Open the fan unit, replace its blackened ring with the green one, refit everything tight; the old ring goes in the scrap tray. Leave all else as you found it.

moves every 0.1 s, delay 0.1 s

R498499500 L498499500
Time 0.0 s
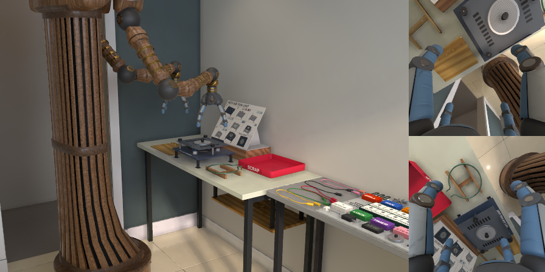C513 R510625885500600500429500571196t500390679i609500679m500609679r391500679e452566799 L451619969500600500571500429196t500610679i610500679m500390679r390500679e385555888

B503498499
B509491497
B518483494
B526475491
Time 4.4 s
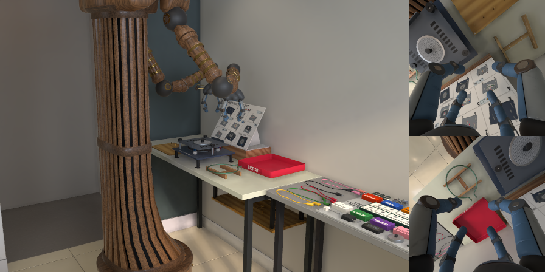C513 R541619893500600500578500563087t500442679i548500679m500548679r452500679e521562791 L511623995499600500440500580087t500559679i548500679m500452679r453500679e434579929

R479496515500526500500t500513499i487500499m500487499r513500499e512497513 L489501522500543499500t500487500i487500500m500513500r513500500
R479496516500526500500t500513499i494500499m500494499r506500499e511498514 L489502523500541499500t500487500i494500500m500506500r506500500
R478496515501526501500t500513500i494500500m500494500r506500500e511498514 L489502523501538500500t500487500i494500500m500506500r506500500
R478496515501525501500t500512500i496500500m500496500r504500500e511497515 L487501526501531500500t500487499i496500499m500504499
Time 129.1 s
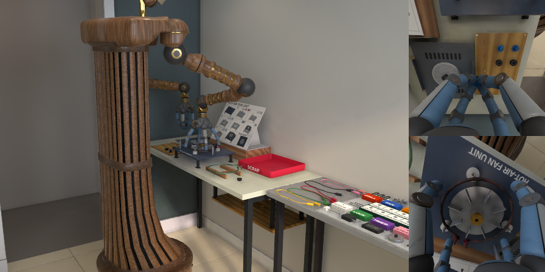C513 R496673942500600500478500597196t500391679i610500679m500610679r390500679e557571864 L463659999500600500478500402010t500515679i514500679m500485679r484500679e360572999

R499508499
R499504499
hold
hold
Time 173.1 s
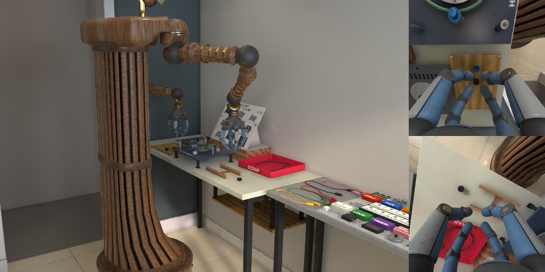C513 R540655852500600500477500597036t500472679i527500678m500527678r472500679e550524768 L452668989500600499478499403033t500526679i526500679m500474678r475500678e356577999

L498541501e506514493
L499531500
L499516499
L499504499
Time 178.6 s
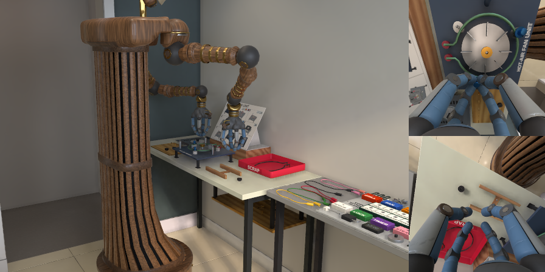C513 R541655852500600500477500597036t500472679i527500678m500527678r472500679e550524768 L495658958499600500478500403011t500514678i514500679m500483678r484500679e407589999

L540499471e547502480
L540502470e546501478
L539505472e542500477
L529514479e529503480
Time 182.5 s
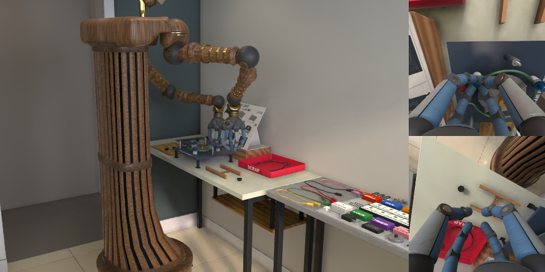C513 R541655852500600500477500597036t500472679i527500678m500527678r472500679e550524768 L521672939499600501478501403009t500512677i514500678m499483678r484500679e437594999

hold
L499497500
hold
hold
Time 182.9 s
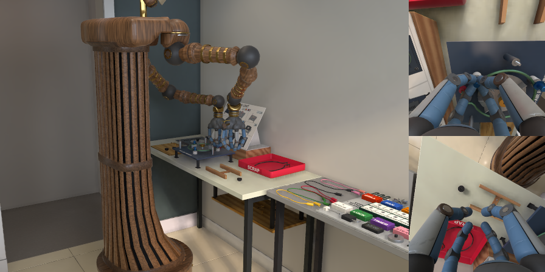C513 R541655852500600500477500597036t500472679i527500678m500527678r472500679e550524768 L521672938500600500478500403009t500512677i514500678m499483678r484500679e437594999

Lt500477483
L499497500500501499500t500485489i473500480m501527481r528500480
Lt500501497i494500493m501508493r508500493
Lt500512502i510500500m501493500r493500500
L499496500t500513502i512500501m501490501r490500500
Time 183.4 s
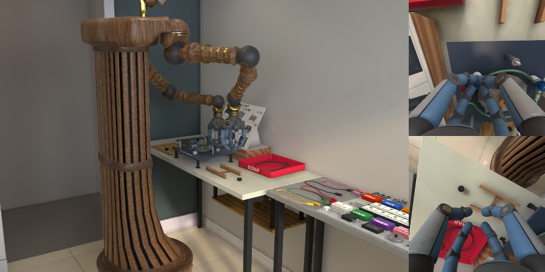C513 R541655852500600500477500597036t500472679i527500678m500527678r472500679e550524768 L521672939500600501477501403011t500514677i514500678m499484678r484500678e436594999

Lt500512503i514500503m501489503r489499502
Lt500505501i507500502m500494502r493500501
Lt500501500i502500500m500498500r498500500
Lt500499500i499500500r501500500
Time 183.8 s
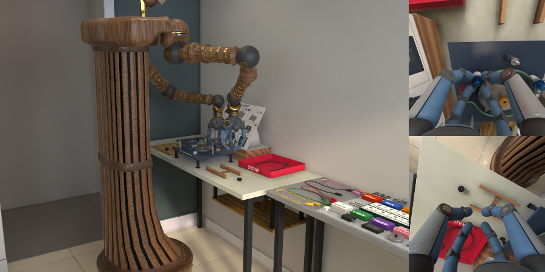C513 R541655852500600500477500597036t500472679i527500678m500527678r472500679e550524768 L521671938500600500477501403034t500527679i527500679m500474679r473500679e436594999

Lm500501500
Lt500499500
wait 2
L498500500
hold
L498499500
hold
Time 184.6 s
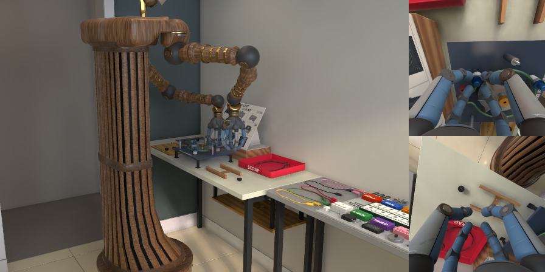C513 R541655852500600500477500597036t500472679i527500678m500527678r472500679e550524768 L521671938500600500477500403032t500526679i526500679m500474679r474500679e436594999

hold
R491499509500501500500 L498487500t500502500i502500500m500498500r498500500
R482499520500503500500 L497475502e504490507
R475499531500507500500 L491470513e496487514
R469500538500510500500 L484471525e485489519
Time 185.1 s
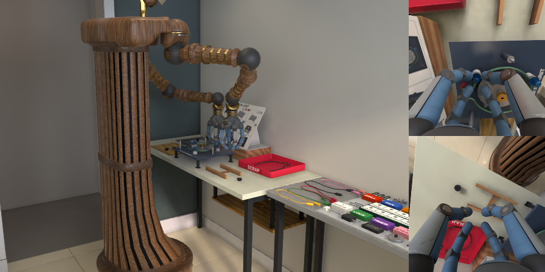C513 R537655856500600500480500598036t500472679i527500678m500527678r472500679e551528770 L520666939501600501477501403034t500527679i527500679m500473679r473500679e436592999

R466500541500511500500 L477481535e474492522
R466499542500511499500 L473492541e466494523
R466499541500512499500 L471497544e463495521
R466499541500513500500 L471499544e462494519
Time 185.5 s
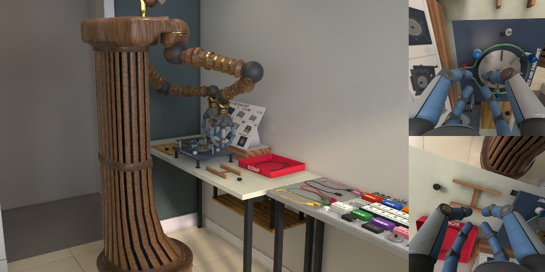C513 R524655875500600500496500600036t500472679i527500678m500527678r472500679e557545784 L512657953501600500477501403036t500528679i528500679m500473679r472500679e424588999

R466499541500513500500 L471500544e462492518
R466500540500513500500 L472500544e462491516
R467500541500514500500 L471499544e462491514
R467500542501515500500 L471499544e463490512
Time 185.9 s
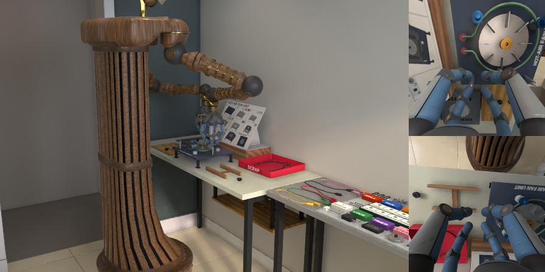C513 R510654893500600500517500599036t500472679i527500678m500527678r472500679e559564804 L500657973501600500477500403036t500528679i528500679m500473679r472500679e406585999

R466500541501515500500 L471500544e464489511
R466499540500515499500 L471499544500499501500e465489509
R466499541500515499500 L472499544e466489507
R467500541501516500500 L472500544e467488506
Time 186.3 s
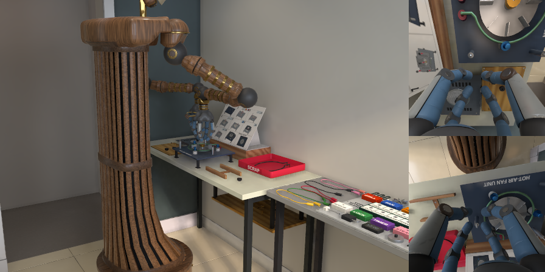C513 R495654912500600499539501592036t500472679i527500678m500527678r472500679e555582827 L488657994500600500477500403036t500528679i528500679m500473679r472500679e388581999

R468500540501516500500 L472499544e469488505
R468499540501516499500e474524548 L473499543e470489503
R467499540501516499500e472521547 L473499543e472488502
R468500540501516500500e471518544 L473499543e474488502
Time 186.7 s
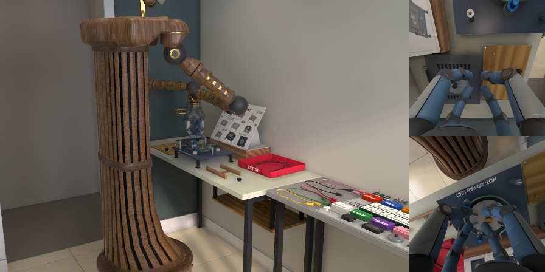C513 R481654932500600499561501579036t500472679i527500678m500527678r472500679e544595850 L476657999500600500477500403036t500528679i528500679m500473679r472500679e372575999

R471501541501516500500e478505546 L475500544e479489501
R475500544502516500500e485494549 L480501545e486490502
R482500548502516500500e483494545 L496504544e503493504
R489500550502516500500e479497540 L512508543e521497506
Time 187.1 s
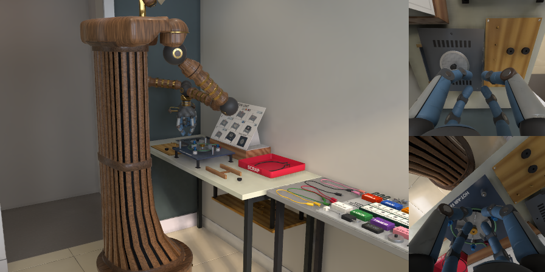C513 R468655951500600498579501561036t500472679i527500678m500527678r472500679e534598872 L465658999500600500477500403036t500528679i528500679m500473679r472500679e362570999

R495500551502516500500e479495536 L528511537e537500507
R499501551502516500500e480492535 L538512530e547501506
R501500552502515500500e481489535 L543512525e551502504
R501500552503515500500e481487535 L543512525e553502502
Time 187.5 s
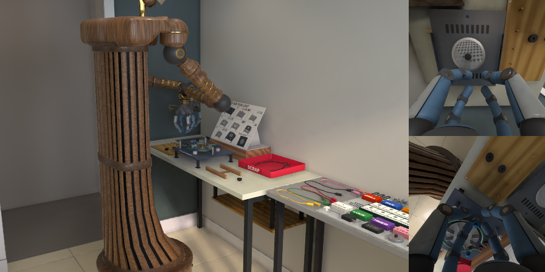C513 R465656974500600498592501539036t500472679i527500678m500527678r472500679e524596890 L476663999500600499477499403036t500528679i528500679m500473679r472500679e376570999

R501500552503515500500e479485535 L542512525e556501499
R501499553502514499500e477482536 L542513524e558500495
R501500550502513499500e476480535 L539517522e559502491
R501501549503512500500 L535520520e558508484
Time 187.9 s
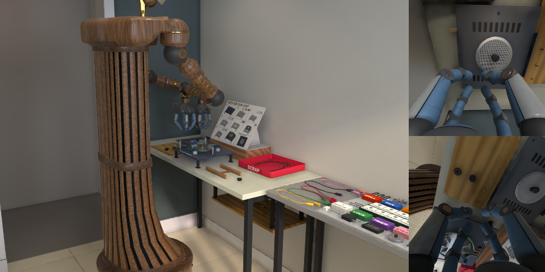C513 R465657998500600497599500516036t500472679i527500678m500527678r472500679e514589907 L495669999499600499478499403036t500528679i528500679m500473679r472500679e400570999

R502509546503512500500e468486529 L523524512e545515480
R502520542503512500500 L509527501
R501533529503512499500 L502518498502499499500
R501542514503511499500 L500505497
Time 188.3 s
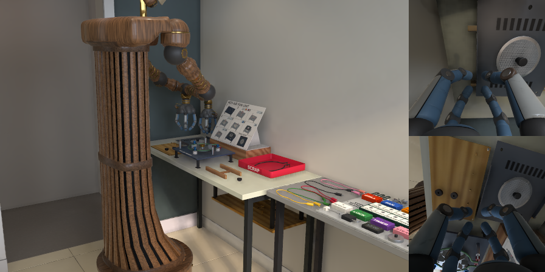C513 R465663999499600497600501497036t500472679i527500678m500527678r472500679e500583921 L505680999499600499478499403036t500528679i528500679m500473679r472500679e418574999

R502541504503511499500
R504531501503510499500
R504517500502506500500
R503505500
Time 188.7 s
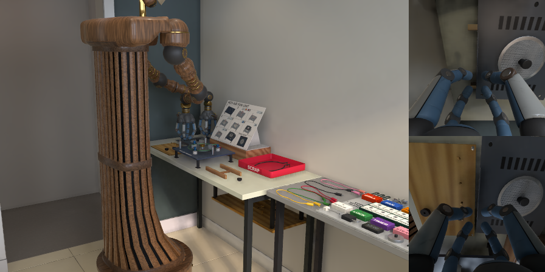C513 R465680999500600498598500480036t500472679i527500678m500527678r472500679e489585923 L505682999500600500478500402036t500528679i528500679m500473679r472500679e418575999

hold
hold
hold
hold
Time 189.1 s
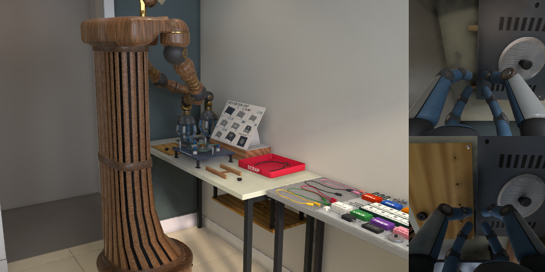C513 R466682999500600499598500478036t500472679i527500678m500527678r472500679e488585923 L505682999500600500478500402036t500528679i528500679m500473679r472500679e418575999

R501498498
R502498497 L501498497
R502498497
L500498497
hold
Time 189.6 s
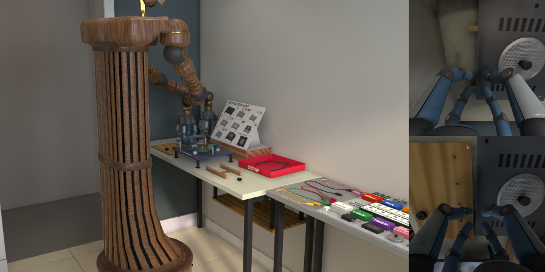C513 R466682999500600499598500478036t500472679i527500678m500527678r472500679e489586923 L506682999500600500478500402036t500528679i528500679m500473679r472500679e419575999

hold
hold
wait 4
R499506498 L500505497500501500500
R498512498501501500500 L500511497
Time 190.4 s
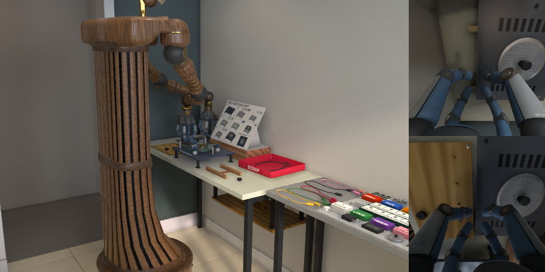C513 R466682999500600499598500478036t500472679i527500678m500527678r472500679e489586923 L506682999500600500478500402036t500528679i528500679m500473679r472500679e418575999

R498513498 L500513497500501500500
R499511498501501499500 L500510498500502500500
R499507498 L500506498
R500504498500501500500 L499503498
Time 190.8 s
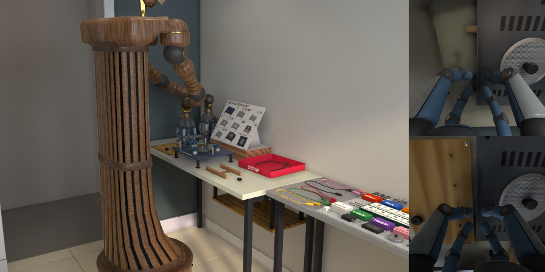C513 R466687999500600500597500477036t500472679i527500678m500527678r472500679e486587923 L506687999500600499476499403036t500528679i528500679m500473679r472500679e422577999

R500502498 L499501498
L499500498
R500499498
Rt500503500i498500500m500498500r503500500 L499499498t500497500i497500500m500504500r503500500
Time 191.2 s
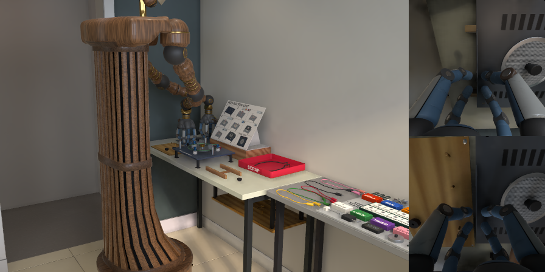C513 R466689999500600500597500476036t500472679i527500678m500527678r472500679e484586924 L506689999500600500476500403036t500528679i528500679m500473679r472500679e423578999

Rt500505500i496500500m500496500r505500500 Lt500494500i495500500m500506500r505500500
Rt500505500r505500500 Li495500500r505500500
Rt500505500i496500500m500496500r505500500 Lt500494500i494500500m500506500r505500500
Rt500505500i496500500m500496500r505500500 Lt500494500i494500500m500506500r506500500
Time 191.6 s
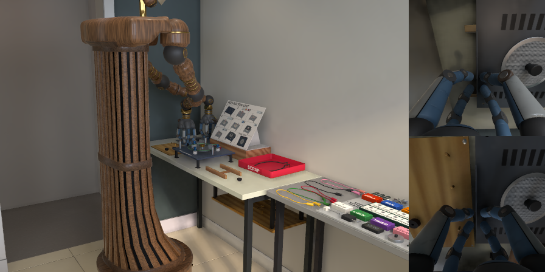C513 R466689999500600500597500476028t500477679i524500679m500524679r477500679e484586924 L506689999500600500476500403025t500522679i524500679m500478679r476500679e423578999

Rt500505500i496500500m500496500r505500500 Lt500494500i494500500m500506500r505500500
Rt500505500i495500500m500495500r506500500 Lt500494499i494500499m500507499r506500499
Rt500505500i495500500m500495500r506500500 Lt500494499i494500499m500507499r506500499
Rt500505500i495500500m500495500r506500500 Lt500495500i494500500m500506500r505500500
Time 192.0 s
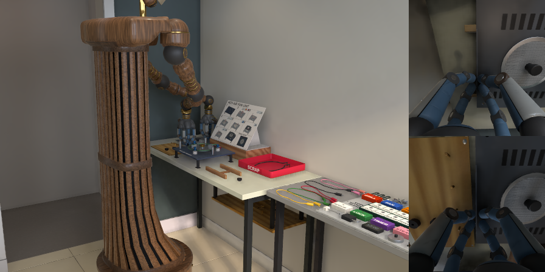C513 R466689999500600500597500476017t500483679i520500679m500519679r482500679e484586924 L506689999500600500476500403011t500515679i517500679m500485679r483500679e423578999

Rt500505500i495500500m500495500r506500500 Lt500501500i495500500m500503500r505500500
Rt500506500i495500500m500495500r506500499 Li500500499m499500499r505500500
Rt500500499i495500500m500495500r507500499 Lt500495498i494500497m499508496r505500497
Rt500505497i495500497m500494497r507500496 Lt500486494i483500490m499519489r516500490
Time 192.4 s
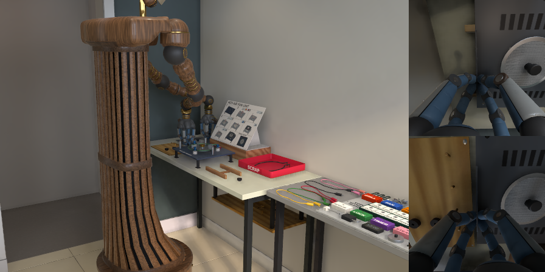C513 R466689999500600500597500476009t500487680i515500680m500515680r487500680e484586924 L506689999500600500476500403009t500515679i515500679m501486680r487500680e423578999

Rt500512493i484499490m500484490r518500489 Lt500480489i472500482m499529481r525500482
Rt500520488i475499483m499475483r527501481 Lt500480487i471500480m499531478r527500480
Rt500521487i473499481m499473481r529501479
Rt500517489i477499485m499477484r525500482 Lm499530479r526500482
Rt500513492i483498489m499482488r520500487
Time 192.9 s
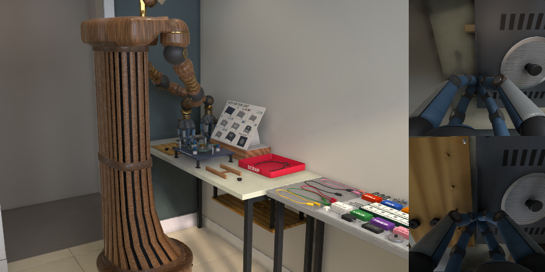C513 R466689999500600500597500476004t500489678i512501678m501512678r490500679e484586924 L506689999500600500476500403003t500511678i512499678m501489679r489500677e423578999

Rm498482488
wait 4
R499497497 L499497498
Li472501481r525499483
hold
Ri483497489
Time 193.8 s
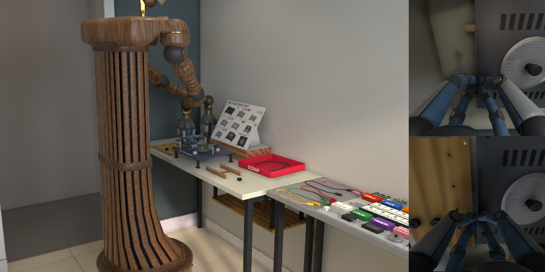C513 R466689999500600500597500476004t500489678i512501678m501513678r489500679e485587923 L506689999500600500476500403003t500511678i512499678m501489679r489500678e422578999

hold
L500496498
R500492497 L499491498
R500486497e507494501 L499485498
R500479497 L499478498
R499473497i482496489m497482489 L499472497
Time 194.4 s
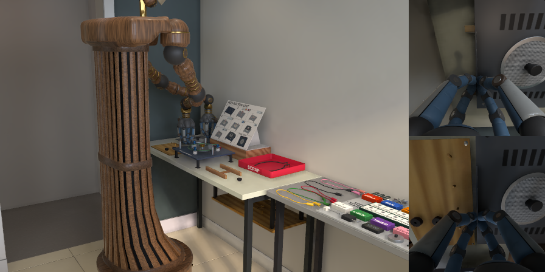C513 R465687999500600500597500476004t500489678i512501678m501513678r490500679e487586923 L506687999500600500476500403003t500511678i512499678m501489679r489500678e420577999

R492466493 L492466494e482489512
R483463487t500514491i481496488m496480487r522500486 L483463488e470489514
R474467481t500516489i478496485m496478485r524500483 L473465482m498530479r524499484e460494512
R468472477t500518488i476496483m496475483r527500481 L467471477e457498508
